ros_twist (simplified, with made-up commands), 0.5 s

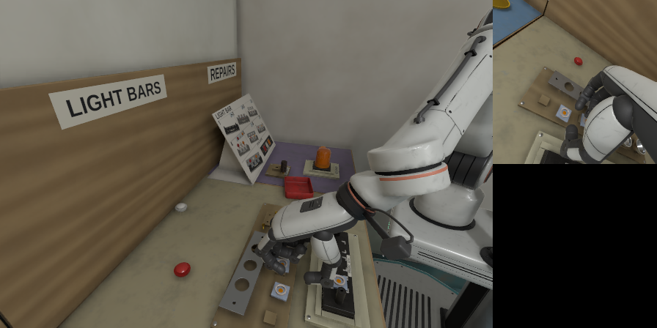R 336 540 60, -3 2 -100, 98 20 -2, 19, tips 24 39 155, 24 95 157, 9 62 105, -14 57 94, -30 56 85. Base. Camera 239 851 471, 50 -74 -45, -83 -56 0

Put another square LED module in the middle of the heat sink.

twist: {linear: {x: 0.023, y: 0.020, z: -0.037}, angular: {x: -0.04, y: -0.01, z: -0.01}}
gripper: {position: 0.019}
thumb: {thumb_x: 0.000, thumb_y: 0.000, thumb_z: 0.000}
index: {index_x: 0.000, index_y: 0.000, index_z: 0.000}
middle: {middle_x: 0.000, middle_y: 0.000, middle_z: 0.000}
ring: {ring_x: 0.000, ring_y: 0.000, ring_z: 0.000}
little: {little_x: 0.000, little_y: 0.000, little_z: 0.000}
cmd_vel: {linear: {x: 0.000, y: 0.000}, angular: {z: 0.000}}
